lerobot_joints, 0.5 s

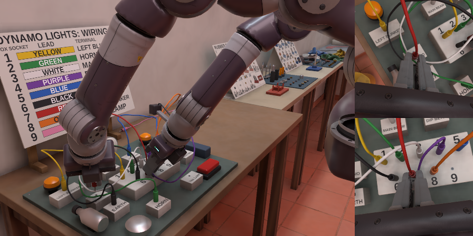R joints -47 63 21 57 116 -27 101, 530 182 67, 57 1 -82, 2 -100 -1, 10. L joints 30 53 21 75 64 36 57, 560 340 98, 44 -36 -82, -63 -78 1, 11. Torso joints 806. Base. Camera 40 727 468, 56 -75 -34, -80 -60 0
{"right_j1.pos": -47.0, "right_j2.pos": 63.3, "right_j3.pos": 20.7, "right_j4.pos": 57.3, "right_j5.pos": 116.5, "right_j6.pos": -26.9, "right_j7.pos": 101.4, "right_grip.pos": 11, "left_j1.pos": 29.8, "left_j2.pos": 52.9, "left_j3.pos": 20.7, "left_j4.pos": 74.8, "left_j5.pos": 64.0, "left_j6.pos": 36.1, "left_j7.pos": 56.5, "left_grip.pos": 11, "t1.pos": 805.6, "forward.pos": 0.0, "left.pos": 0.0, "turn_left.pos": 0.0}

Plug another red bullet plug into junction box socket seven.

{"right_j1.pos": -47.0, "right_j2.pos": 62.9, "right_j3.pos": 21.2, "right_j4.pos": 57.3, "right_j5.pos": 115.6, "right_j6.pos": -26.9, "right_j7.pos": 102.2, "right_grip.pos": 0, "left_j1.pos": 30.4, "left_j2.pos": 54.2, "left_j3.pos": 21.5, "left_j4.pos": 73.8, "left_j5.pos": 65.0, "left_j6.pos": 35.9, "left_j7.pos": 54.7, "left_grip.pos": 0, "t1.pos": 805.9, "forward.pos": 0.1, "left.pos": 0.0, "turn_left.pos": 0.0}
